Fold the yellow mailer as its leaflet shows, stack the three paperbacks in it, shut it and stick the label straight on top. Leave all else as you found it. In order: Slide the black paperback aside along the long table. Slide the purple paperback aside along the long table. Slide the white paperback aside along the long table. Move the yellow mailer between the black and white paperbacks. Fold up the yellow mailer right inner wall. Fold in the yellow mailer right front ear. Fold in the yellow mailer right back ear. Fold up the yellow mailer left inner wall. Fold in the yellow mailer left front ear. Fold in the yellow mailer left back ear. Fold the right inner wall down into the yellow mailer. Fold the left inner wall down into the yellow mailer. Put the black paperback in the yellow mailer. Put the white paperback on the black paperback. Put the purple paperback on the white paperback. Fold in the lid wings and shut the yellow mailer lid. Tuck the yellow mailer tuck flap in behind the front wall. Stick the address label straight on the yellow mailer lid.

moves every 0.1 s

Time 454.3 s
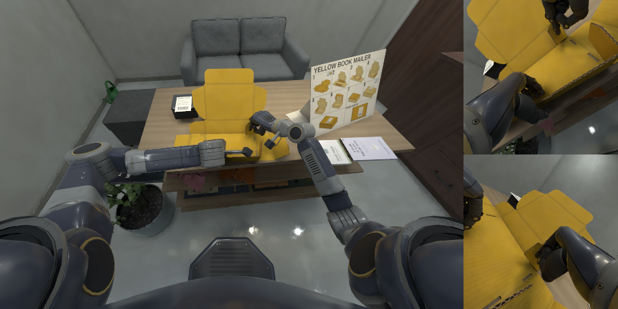C555 R526622371467587537442451565000t521544580i517547624m506544574r490540566l478539560e589619272 L493634339501600503504503400032t515477624i521430625m504430625r487429622l472428609e415586302 E500554

R512459491499488499500
R492475489496481495500
R477493485495476492500
R469506484494475491500
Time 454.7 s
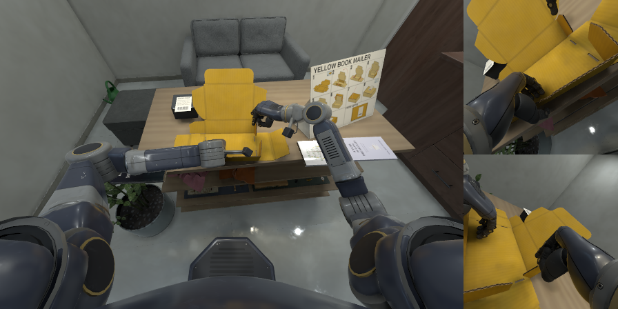C555 R525611366465590524424457549000t521544580i517547624m506544574r490540566l478539560e595610281 L493634339501600503504503400032t515477624i521430625m504430625r487429622l472428609e415586302 E500554

R469520487495479493500 Lm500497502
R473534492497488496500e489501509
R478539496499495498500e489508499
R484535498e489511496 Li500502500
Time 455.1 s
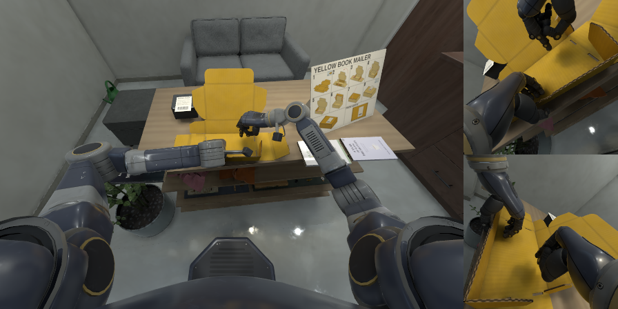C555 R514622361468594512412466533000t521544580i517547624m506544574r490540566l478539560e591608286 L493634338501600503504503400032t515477624i521430625m504430625r487429622l472428609e415585302 E500554

R489527499500500500500 Li500502501
R492519500 Lm500497503
R495515500 L498509495t500502500i500499501m500495502r500498500l500498500
R498514499 L497505496496501501500e497497500
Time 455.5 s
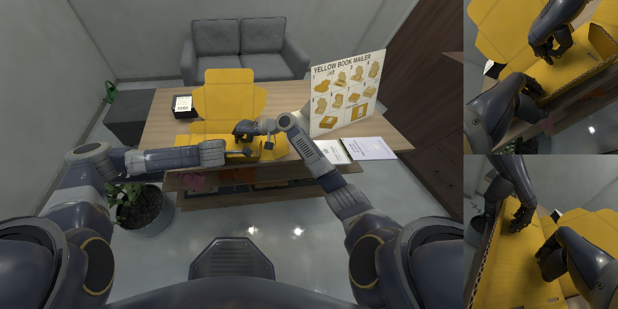C555 R509634361468594512412466533000t521544580i517547624m506544574r490540566l478539560e587612285 L493634338501600503504503400033t514477624i521429626m504429626r487429622l472427609e415586302 E500554

R499512500 L496492497t501506500i500494500m500490501r500494500l500493500e497491502
R500514499 L496472498i500494500m500490501e498485505
R500516499i500502501 L494455502499504499500t500506500i500493499m500494499r500494500l500494500e492478503
L488451508501509499500t500506500i500494499r500494500l500494500e480476496
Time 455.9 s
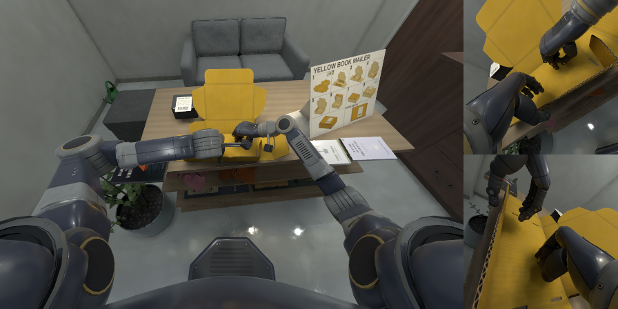C555 R509635361467593513413464533000t521544580i517546624m506544574r490540566l478539560e587613284 L492626338500600500502500400046t515482624i521423626m504419627r487423622l472421610e413579304 E500554

Ri500502501 L477461516502516499500t500507500i500494500m500498499r500494500l500494500e466481482
L467479522502524499500t500508500i500493500m500495499r500493500l500493500e455491466
L461490524503528498500t500506500i500494500m500495500r500494500l500495499e454498456
Ri499502501 L460494525504528498500t500508500i500493500m500493500r500492500l501496499
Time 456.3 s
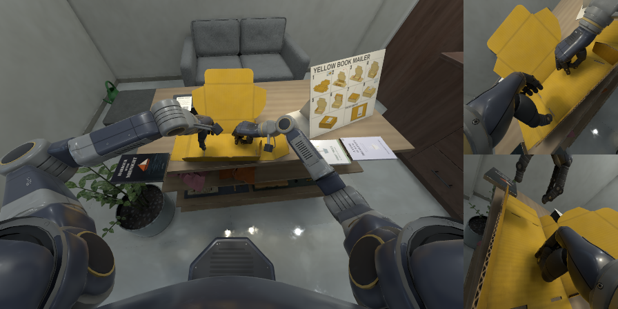C555 R509635362466593513413464533000t521544580i518547624m506544574r490540566l478539560e587613284 L480611345502600503473504404061t515491624i521415625m504415625r487415622l472412609e396574291 E500554

R499516499i499503501 L461496525505527498500i500494500m500494500l501496499
L462497524504527498500t500508500i500492500m500492500r500492500l500494498e481499472
L462500521503526498500t500506500l500495498e489502481
L462506516503526498500e496513487
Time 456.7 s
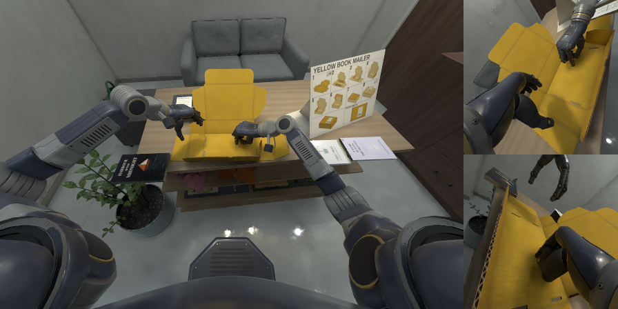C555 R509635362466593513413464533000t521544580i517547624m506544574r490540566l478539560e587613284 L461610357508599507433511426081t515501624i521405626m504405626r487405622l472405607e387574279 E500554

Ri499504501 L462513509503527498500l500498499
L462520501502528499500
L465524496501526500500
L471523495500522500500
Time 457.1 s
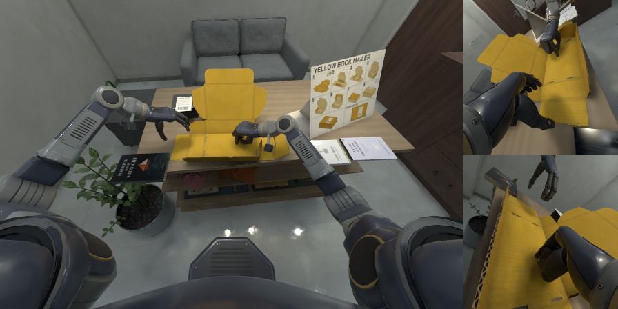C555 R509635362466593513413464533000t521544580i517546624m506544574r490540566l478539560e587613284 L445617358514599506410515459084t515503624i521404626m504404626r487404622l473405607e389583276 E500554

L479517496500517501500
Ri499505502 L489509498500509501500
hold
Ri499506502
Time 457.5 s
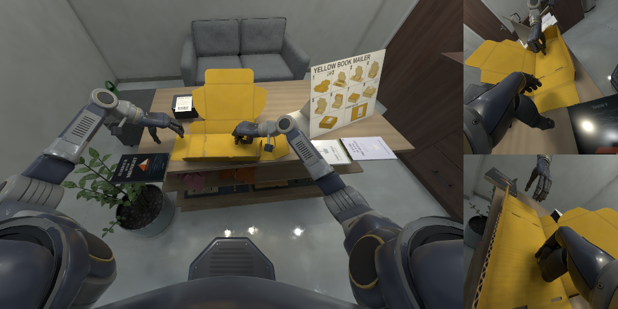C555 R509635362466593513413464533000t521544580i517547624m506544574r490540566l478539560e587613284 L439622356514599504405515473084t515503624i521404626m504404626r487404622l473405607e390584277 E500554

hold
hold
hold
L500501502
hold
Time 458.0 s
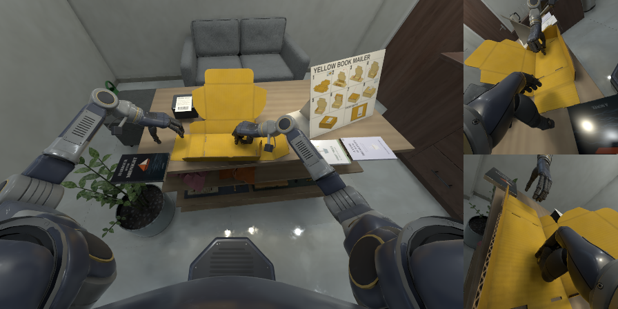C555 R509635362466593513413464533000t521544580i517547624m506544574r490540566l478539560e587613284 L439622357514599504405514473084t515503624i521404626m504404626r487404622l473405607e390584278 E500554

L500501502
hold
Ri498506502
hold
Li499499500m500502500
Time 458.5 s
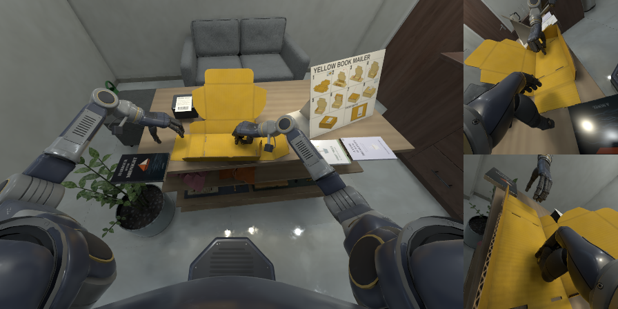C555 R509635362466593513413464533000t521544580i517547624m506544574r490540566l478539560e587613284 L439622357514599504405514473084t515503624i521404626m504404626r487404622l473405607e390584278 E500554

Lt500503500i498496500m500520495r500509500l500502501
Lt500506499i496493499m501540480r501539487l502525503
Lt500508499i495493498m502542462r502553463l506551488
Lt500507499m501528461r503539449l506550460
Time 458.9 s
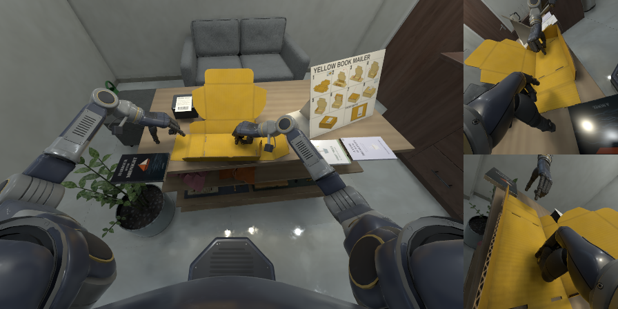C555 R509635362466593513413464533000t521544580i517547624m506544574r490540566l478539560e587613284 L439622357514599504405514473072t515510623i516396624m505450594r489454595l477448602e390584278 E500554

Li498497499m501511476r501515462l503526454
Ll500503471
Ri498507502 Lm501501494r500500495l500499490
Lm500500495l501500498
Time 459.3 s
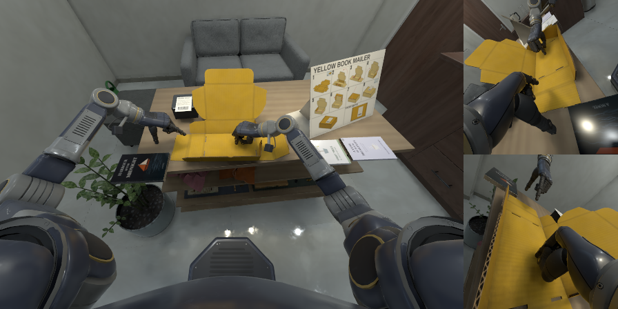C555 R509635362466593513413464533000t521544580i517547624m506544574r490540566l478539560e587613284 L439622357514599504405514473073t515512623i515394623m506456577r490460567l478462562e390584278 E500554

Lt500498500i500503501l501499497
L500503500t500497501m500500499r500499499
L500506500500502500500t500495501i500506501e500498501
L500507500i500504501
